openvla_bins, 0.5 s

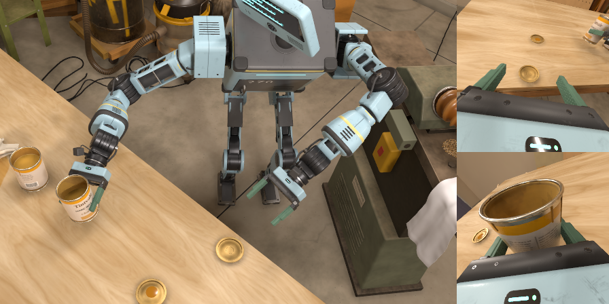R -447 154 1436, -28 88 -38, -95 -20 23, 90. L 100 165 1418, -74 67 -4, -60 -63 49, 104. Camera 1402, 7 -63 -77

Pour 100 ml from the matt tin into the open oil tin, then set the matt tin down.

140 175 131 129 92 119 186 128 128 128 128 128 128 241
